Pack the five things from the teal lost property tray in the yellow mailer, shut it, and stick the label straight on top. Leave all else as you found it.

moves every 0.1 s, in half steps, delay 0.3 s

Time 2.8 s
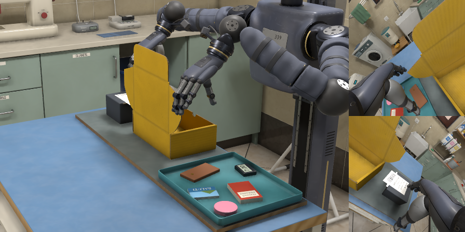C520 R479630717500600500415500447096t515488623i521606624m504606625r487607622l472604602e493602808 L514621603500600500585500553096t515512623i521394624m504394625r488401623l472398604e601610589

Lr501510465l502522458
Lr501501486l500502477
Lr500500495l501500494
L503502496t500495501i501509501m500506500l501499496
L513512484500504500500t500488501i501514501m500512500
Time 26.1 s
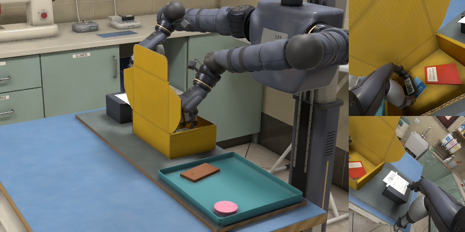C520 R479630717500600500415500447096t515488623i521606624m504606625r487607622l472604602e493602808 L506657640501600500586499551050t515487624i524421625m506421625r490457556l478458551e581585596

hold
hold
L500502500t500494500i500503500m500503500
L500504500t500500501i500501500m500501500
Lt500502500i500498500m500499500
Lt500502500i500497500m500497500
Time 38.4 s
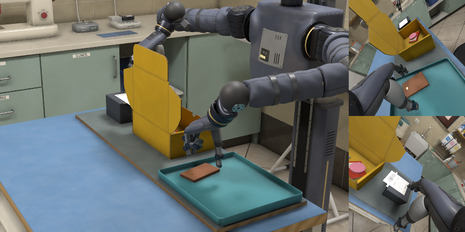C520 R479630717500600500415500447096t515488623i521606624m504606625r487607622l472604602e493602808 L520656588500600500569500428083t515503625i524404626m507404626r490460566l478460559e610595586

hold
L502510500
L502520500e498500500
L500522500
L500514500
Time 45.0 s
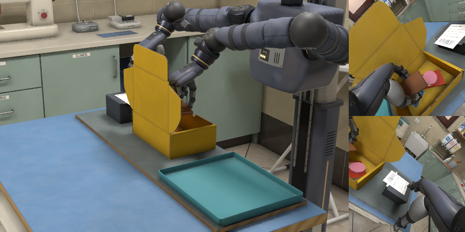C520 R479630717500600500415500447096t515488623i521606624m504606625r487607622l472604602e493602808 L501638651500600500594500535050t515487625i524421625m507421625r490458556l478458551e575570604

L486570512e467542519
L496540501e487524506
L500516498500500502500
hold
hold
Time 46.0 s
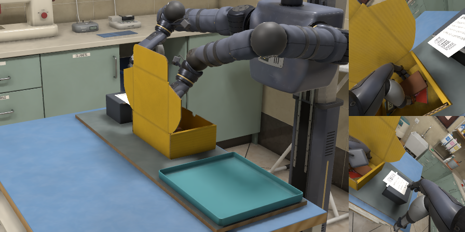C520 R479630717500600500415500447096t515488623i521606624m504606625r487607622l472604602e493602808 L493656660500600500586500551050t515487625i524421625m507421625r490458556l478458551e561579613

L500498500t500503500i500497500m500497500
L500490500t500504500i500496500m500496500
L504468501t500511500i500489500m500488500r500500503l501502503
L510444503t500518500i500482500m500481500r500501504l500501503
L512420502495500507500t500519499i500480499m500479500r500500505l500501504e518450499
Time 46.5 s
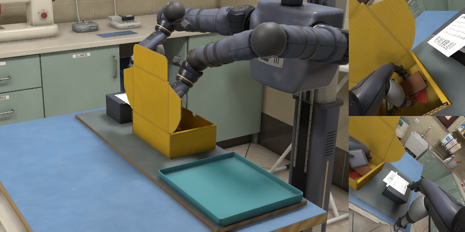C520 R479630717500600500415500447096t515488623i521606624m504606625r487607622l472604602e493602808 L493655661500600500586500551057t515490625i524417626m507418625r490458556l478458551e561579613

L514406500489498517500r500500504l500501502e525442498
L513414496486500524500r500500504l500500502e527446498
L510432489484500528500r500500502l501502503
L506448485481500530500r500500502
L504458484481500532500l501501503
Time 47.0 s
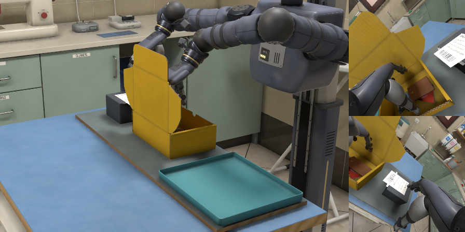C520 R479630717500600500415500447096t515488623i521606624m504606625r487607622l472604602e493602808 L496635660489599494585513551096t515511623i524394624m507394626r490458563l478460556e567567612

L504464484481500532500
L504464484481500532500r500501501
L504464484481500530500e505482505
L504464484481500532500e503482509
L504466484481500532500r500501501e501488508
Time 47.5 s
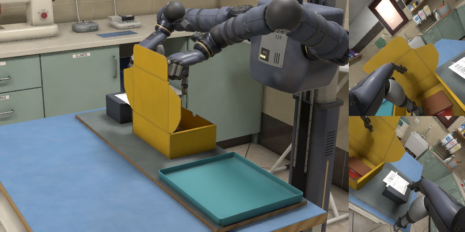C520 R479630717500600500415500447096t515488623i521606624m504606625r487607622l472604602e493602808 L496623655461589477577545546096t515512623i524394624m507394626r490459565l479461559e570562612

L504466484481500532500e499494506
L504466484481500532500e497494508
L504466484481500532500e497494508
L502466484481498530500e495496509
L500466484481498530500e495496509
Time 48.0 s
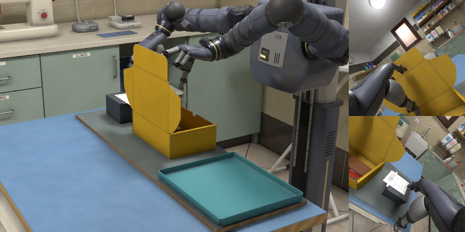C520 R479630717500600500415500447096t515488623i521606624m504606625r487607622l472604602e493602808 L496613651438569463559572535096t515512623i524394624m507394626r490460566l479461560e571558613

L497468481481500532500e493498509
L491470476481500532500e493500507
L473478468484500526500e494510497
L453488461489500521500e497532479
L451498462494500511500e500544472
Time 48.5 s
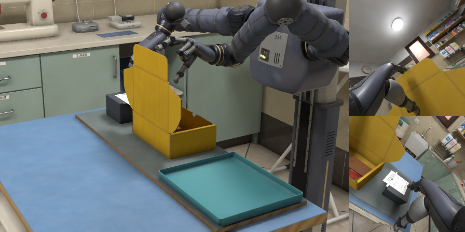C520 R479630717500600500415500447096t515488623i521606624m504606625r487607622l472604602e493602808 L495603645422541453536591521096t515512623i524394624m507394626r490460566l479461560e569558615

L460504472e504540474
L478502487e502524486
hold
hold
hold
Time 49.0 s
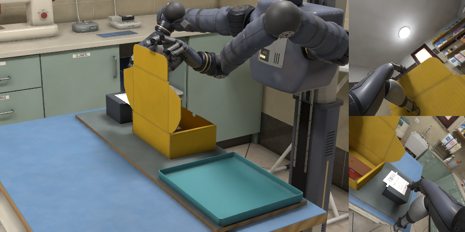C520 R479630717500600500415500447096t515488623i521606624m504606625r487607622l472604602e493602808 L485601637419531451527595516096t515512623i524394624m507394626r490460566l479461560e569566610

L502510500
L504518501e497524491
L509520505e495532491
L517518509e498530490
L522514513e500532488
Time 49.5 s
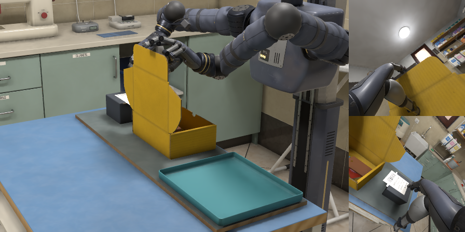C520 R479630717500600500415500447096t515488623i521606624m504606625r487607622l472604602e493602808 L485603638419531451527595516096t515512623i524394624m507394626r490460566l479461560e569568609

L526514514e502538484
L530516517e502542484
L532522517i499505502e500544488
L532530517e497548491
L530538517i499510504e497558491
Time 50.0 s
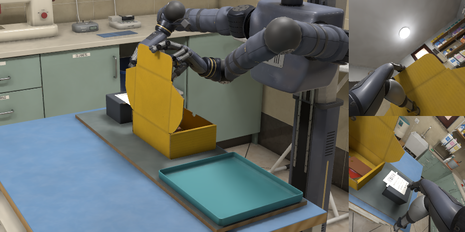C520 R479630717500600500415500447096t515488623i521606624m504606625r487607622l472604602e493602808 L491607641418531451526595516096t515512623i524389622m507394626r490460566l479461560e569577606

L524552514i499514506e500574490
L519566509i499517507e502584490
L512576504501500492500i499522509m499504501e505582495
L506570503504500488500i499521507e511574494
L508558503509500483500i499514504m500501500e517562493
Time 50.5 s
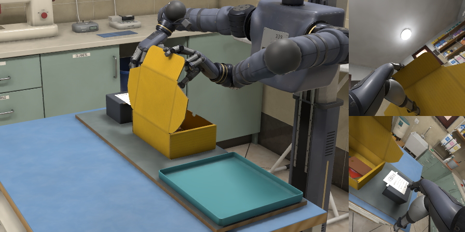C520 R480630717500600500415500447096t515488623i521606624m504606625r487607622l472604602e493602808 L500617647418530451526595516096t515512623i524389622m507392625r490460566l479461560e569593604

L510548503513500478500i500507502e521554493
L504542501513500478500i500502501e524546489
L495534495511500481500i500500501e517528493
L493522495506500487500i499500500e509512497
Li500499500
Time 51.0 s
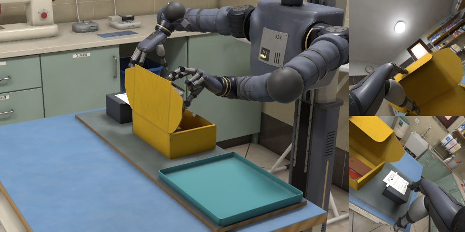C520 R480630717500600500415500447096t515488623i521606624m504606625r487607622l472604602e493602808 L502629648423545454538590523096t515512623i523402627m506394626r490460566l479461560e573609602

hold
Li501500500
hold
Li500499500
Rt500504501i500496501m500496500r500496500l500497502 L500502500t500496501i500504500m500505500
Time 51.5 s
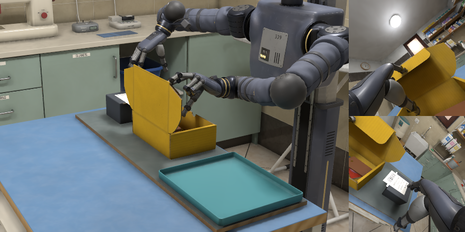C520 R479630717500600500415500447096t515488623i521606624m504606625r487607622l472604602e493602808 L502631648425549455542587526096t515512623i523398625m507393625r490460566l479461560e574611601

Rt500512501i500488501m500488500r500488500l500491505 L510484500t500489501i500511500m500513500e511506494
R498500498t500510501i500487501m500488500r500488500 L521464495t500489501i500513500e522506487
R494494489495498505500t500513500i500489500m500488500r500488500l501491504 L532452477503502494500t500487500i500511500m500512500
R485486480490496513500t500503500i499500500m500499500r500494500 L537446453506504489500t500496500m500505500
R475480466487494520500t500508500i500498500m500498500r500495500l500495502 L539448431508506485500t500495500i500501500m500505500
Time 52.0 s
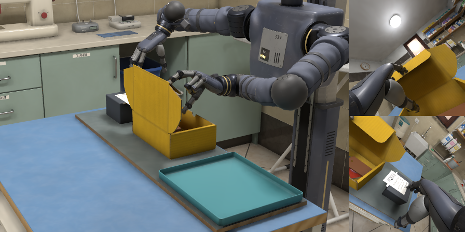C520 R479630717500600500415500447082t515498624i521594626m504596625r488596622l472597606e493603808 L504628647426550456543587526083t515502624i524406625m507403625r490460566l479461560e577611600

R466476456482492526500t500501500i500501500 L537454415511506483500t500497500i500502500m500501500e628438445
R463474452480492527500t500506500i500497500m500497500 L533460404511506481500t500492500i500504500m500503500r500500498l500500499e647438453
R463474454479492529500t500501500i500498500m500497500 L527468403511508479500t500493500r500500497l501500497e652450469
R463474454479492529500t500503500i500499500m500499500 L517482399511510479500t500493500i499505500m500504500r500500497e643466489
R461476454480492527500t500507500i500497500m500498500 L504494395509510481500t500504500i500499500m500501500r500500502l500500501e619478500
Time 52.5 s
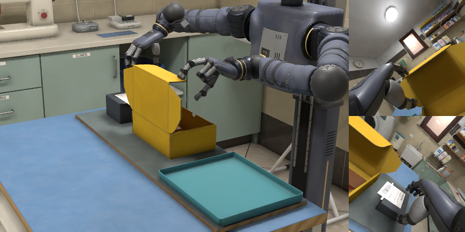C520 R470624706480597484421474444069t515507624i521590626m504591625r488589622l472590609e492604806 L514615626432564464557576530065t515492624i524412625m507410625r490460565l478461559e605598586

R456478445478492527500t500501500i501500500m500499500 L492504396509510481500r500500502l500500502e584486507
R449480436480492527500t500497500i500499500m500498500 L477510399509510481500
R445486425485494522500e478520448 L447510421506510487500
R445494421490496515500 L423510446505506491500r500500501
R456500431 L424512470503504494500
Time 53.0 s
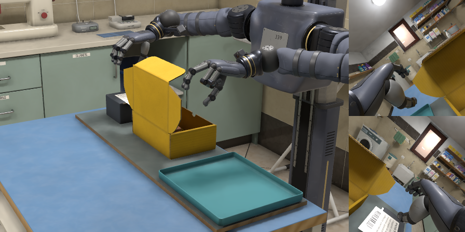C520 R459618692460585466434448445065t515509625i521589626m504589625r488589622l472590609e489609801 L514615602442577475571563530066t515494624i524412625m507412625r490460565l479461559e632592586

R467504450 L442510485501502496500
R486500474 L470504495
L492500501
hold
hold
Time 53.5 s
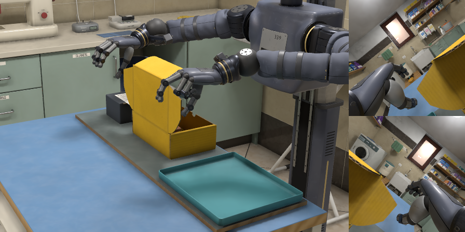C520 R449617676456581462439442447067t515506625i521588626m504588625r488589622l472590609e484612787 L498617593446581479576558529067t515494624i524412625m507412625r490460566l479461559e621590585

R501502494t500497500i500502500m500502500r500502500l500502499 L495500507t500502500i500498500m500498500
R504500486 L490500513
R511500479m500502500r500502500 L487500520i500498500
R515498478l500503499 L488500523
R518500487 L499500522
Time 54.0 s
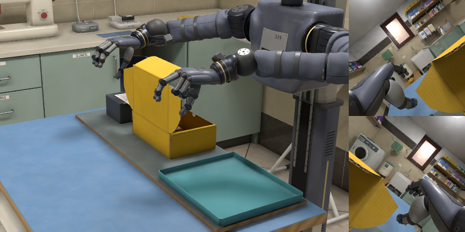C520 R449617675456581462439442447070t515504625i521590626m504589625r488590622l472589609e484613785 L497617595445581479576559529070t515496624i524411625m507411625r490460566l479461559e619591585

R520500499 L511500518e504492501
R525500506 L517500521
R527500506498500500500 L517498523
R532502503t504500500e501500506 L516500525t503501500
R534502501498500498500t506500500 L518502531504500501500t505501500
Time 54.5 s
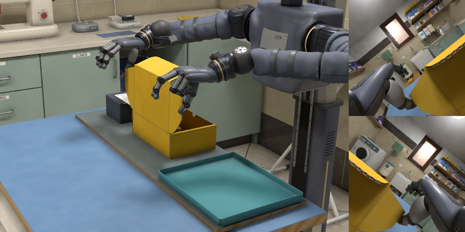C520 R455617673455581462439441447072t511503624i521590626m504590625r488591622l472592608e484614782 L498617601445581479576559529071t512496624i524410625m507410625r490460566l479461559e618590585

R541500498497502495500t508500500 L516502539508496501500t508500500
R545502495494506489500t510501501 L513502545512494500500t511499501
R543504486493506481500t511501501 L505504545521494497500t512498501
R534508479492506471500t509501501 L496508542529496492500t511498501
R525510469493500467500 L484510536532500489500t508497501
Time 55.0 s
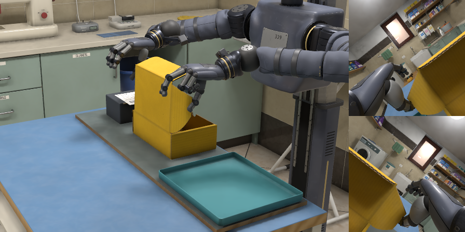C520 R465617673459582460435443450072t513503624i521590626m504590625r488591622l472592608e484615782 L503617609446582482575557534073t512499624i524410625m507410625r490460566l479461559e618590585

R517510466495494467500 L477508531532504489500
R513506470496494473500t503501500 L480504525526506492500
R509502479497496481500t502501500 L485504518517506494500t502497500
R506500489500496490500t501501500 L493502509509504497500t501498500
hold
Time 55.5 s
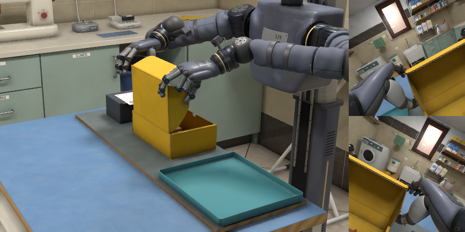C520 R471619666481588456424459450072t518503625i521590626m504590625r488591622l472592608e483616774 L500620618453588504580541545072t519497625i524410625m507410625r490460566l479461559e613589586

Rt501500500 L500498502t500499500
R502498500t501500500 Lt500499500
Rt499504500i500497500m500496500r500496500l500496501 Lt499495500i500505500m500504500
R502502500t498511500i500489500m500488500r500488500l500489501 L502500500t498489500i500512500m500511500
R506502503498500498500t499511500m500489500l500496500 L506500503502500500500t499495500i500503500m500502500r500499499
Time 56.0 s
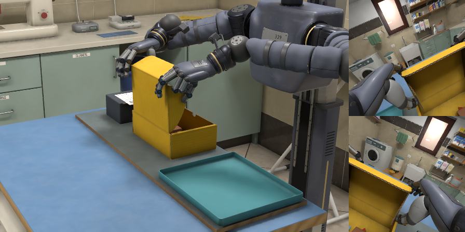C520 R471620665486589456423462449071t517504625i521590626m504590625r488591622l472592608e483616773 L499620619454588508581538544070t517496624i524410625m507410625r490460566l479461559e612589586

R508504503498498498500t500501500i500501500m500501500r500497500l500499499 L510502503502502500500t500490500i499504500m500504500r500500497l500499498
R510506503498496498500t501502500i500503500m500505500e500496512 L509504505502504500500t502487499i499505500m500505499l501500497
R509506505500496498500t502506500i500501500m500504500e500496512 L509504505502504498500r500500497l501499497
R511504506500496498500t502511499i500493499m500496499r500497500l500496500 L511504506502502498500t502489499i500506500m500506500r500500497l501499498
R511504506498496498500t502510499m500495499 L511504508504502501500t502491499i500506500m500505500r500500497l500500498
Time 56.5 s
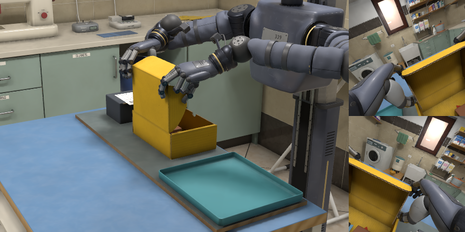C520 R473620665488588455423463448058t513512624i521586626m504585625r488582622l473585609e483616775 L501620620454588510582537543048t514484624i523420625m507420625r490460564l479461557e613589585

R511504506498496498500t502510499i500493500m500494500r500494500l500495500 L511504508504502501500t501495500r500500497l500500498
R511504506499496496500t502509499i500494500m500494500r500494500l500495500 L511506508502504498500t502497500r500500497l500500498
R513508506499496496500t502506499r500495500l500495500 L513508508502504498500t502500500r500499498l500499498
R517512509501496496500t502503500i500496500m500496500r500495500l500495500 L517512511504502499500t502501500m500499500r500498499l500499500
R521514511501498496500t502501500r500496500l500496500 L521514511505502497500t501502501i500502500r500499501l500500501e514496500
